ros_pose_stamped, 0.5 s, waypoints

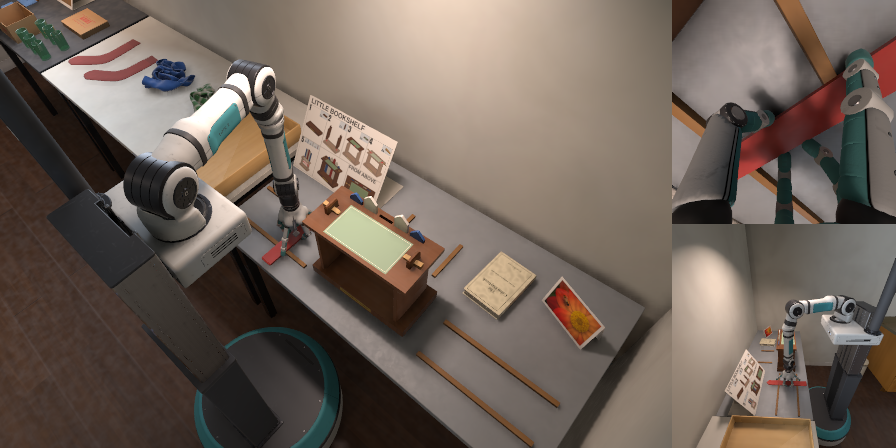R 428 117 24, -1 1 -100, 2 100 1, 47, tips 0 -32 146, 100 -32 140, 18 26 147, -18 26 147, -100 -33 139. Base. Camera -127 -747 1365, 39 46 -79, 67 -73 -9
pose: {position: {x: 0.4277, y: 0.1166, z: 0.0243}, orientation: {x: -0.011, y: -1.000, z: -0.003, w: 0.004}}
gripper: {position: 0.0475}
thumb: {thumb_x: 0.0000, thumb_y: -0.0321, thumb_z: 0.1464}
index: {index_x: 0.0999, index_y: -0.0322, index_z: 0.1399}
middle: {middle_x: 0.0184, middle_y: 0.0258, middle_z: 0.1466}
ring: {ring_x: -0.0179, ring_y: 0.0259, ring_z: 0.1466}
little: {little_x: -0.1001, little_y: -0.0327, little_z: 0.1395}
base: {forward: 0.0000, left: 0.0000, turn_left: 0.000}

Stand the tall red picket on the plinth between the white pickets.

pose: {position: {x: 0.3954, y: 0.1167, z: 0.0241}, orientation: {x: -0.011, y: -1.000, z: 0.000, w: -0.001}}
gripper: {position: 0.0325}
thumb: {thumb_x: 0.0000, thumb_y: -0.0251, thumb_z: 0.1439}
index: {index_x: 0.0927, index_y: -0.0299, index_z: 0.1436}
middle: {middle_x: 0.0160, middle_y: 0.0205, middle_z: 0.1447}
ring: {ring_x: -0.0165, ring_y: 0.0205, ring_z: 0.1449}
little: {little_x: -0.0917, little_y: -0.0300, little_z: 0.1440}
base: {forward: -0.0001, left: 0.0000, turn_left: 0.000}
